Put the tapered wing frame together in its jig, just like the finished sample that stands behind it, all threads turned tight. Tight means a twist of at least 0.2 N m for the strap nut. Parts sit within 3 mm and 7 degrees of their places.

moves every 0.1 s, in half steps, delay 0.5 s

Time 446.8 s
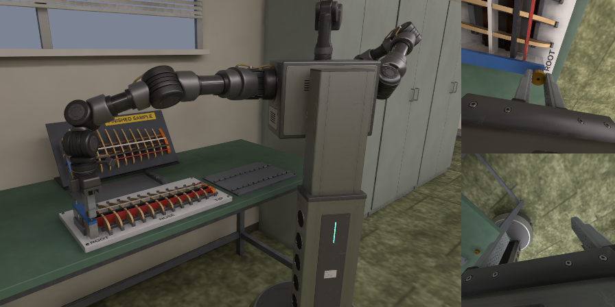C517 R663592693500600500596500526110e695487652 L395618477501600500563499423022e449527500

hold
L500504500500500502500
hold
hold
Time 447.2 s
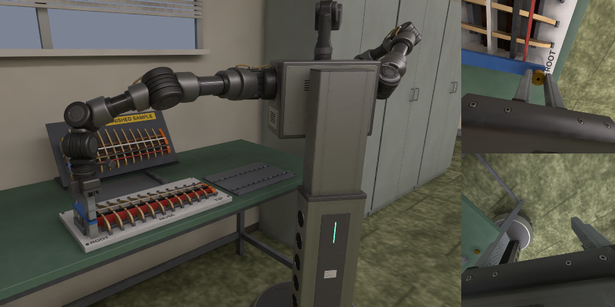C517 R663592693500600500596500526110e695487652 L395620477501600500563499423022e449528501

hold
L498504500500544500500
L498504500500588500500
L498504500500612500500
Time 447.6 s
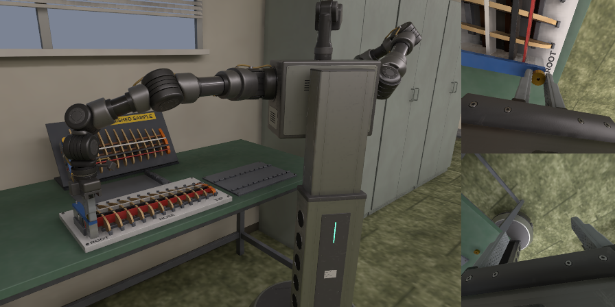C517 R663592693500600500596500526110e695487652 L395621477500600500563500423022e449530501

L498504500500616498500
L498504500500616498500
L498504500500616500500
L498504498500618500500
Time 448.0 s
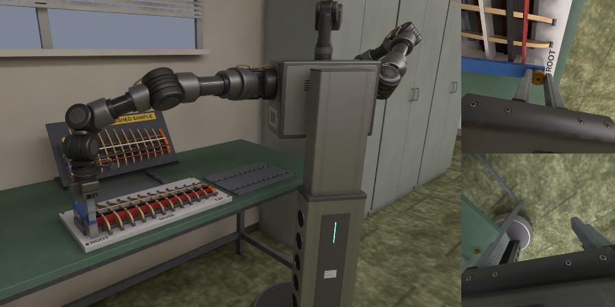C517 R663592693500600500596500526110e695487652 L395621477500600500549500413022e449529501

L498504498500616498500
L498504498500616498500
L498504498500618500500
L498504498500618500500e495490508
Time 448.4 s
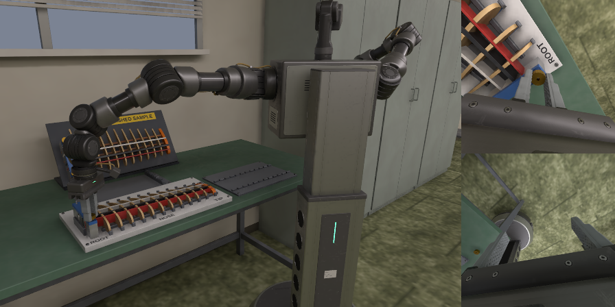C517 R663592693500600500596500526110e695487652 L395621478500600500472500404022e448524502

L498504498500616500500e498500502
L498504498500616500500e500504498
L496504498500616500500e500506498
L496504498500616500500e500508498
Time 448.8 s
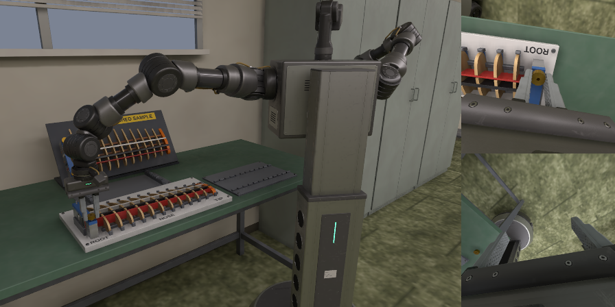C517 R663592693500600500596500526110e695487652 L395621478500600500412500453022e447519504

L496504498500616500500e498504502
L496504498500614500500e498502502
L496504498500616500500e496500504
L496504498500616500500e498500502
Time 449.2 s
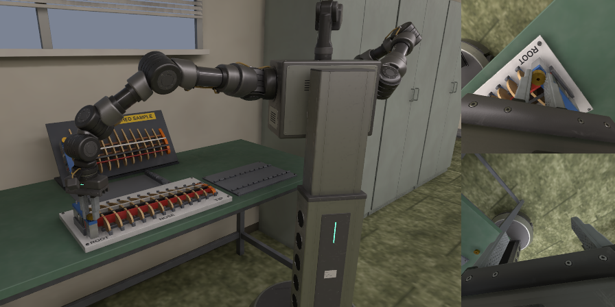C517 R663592693500600500596500526110e695487652 L396621478500600500405500531022e447517505

L496504498500616500500e498502502
L496504498500616500500e498504502
L496504498500618500500e498504502
L496504500500616500500e498502502
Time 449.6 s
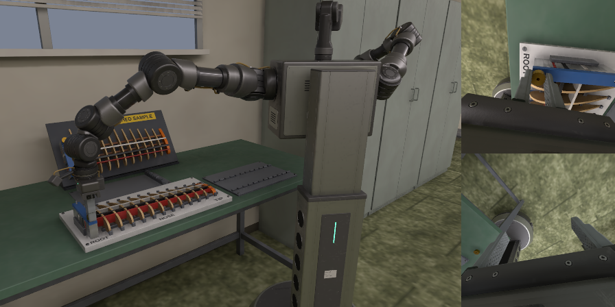C517 R663592693500600500596500526110e695487652 L396621478500600501455499589022e447518505

L496504500500616500500e496504502
L496504500500616500500e498502502
L496504500500608500500e496502504
L496504500498572500500
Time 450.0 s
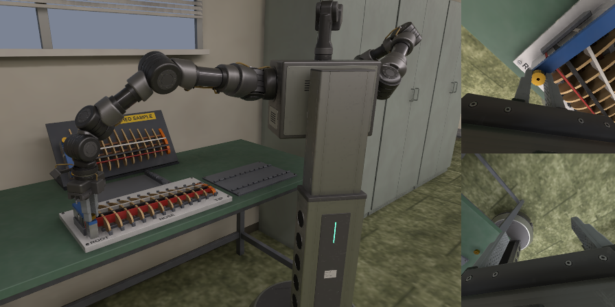C517 R663592693500600500596500526110e695487652 L396621478500600501533500594022e446517505

hold
hold
L498502500500500500500
hold
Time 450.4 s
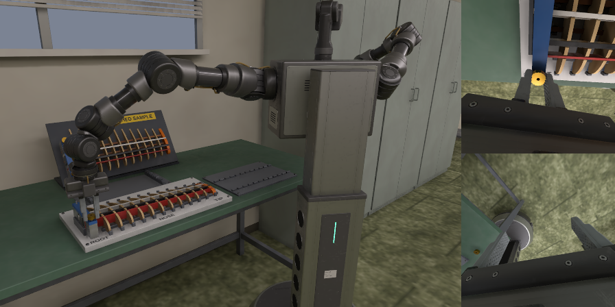C517 R663592693500600500596500526110e695487652 L396621477500600500591500542022e446517505

hold
L498504500500500500510
L496504500500500500509
hold
L498502500
L500500500500476500500
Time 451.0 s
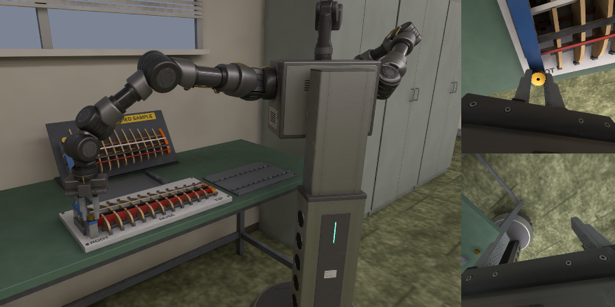C517 R663592693500600500596500526110e695487652 L396621477500600500598500521022e446516506

L502498500500434500500
L502498500500402500500e512520483
L502500500500390500500
L500500500500388500500
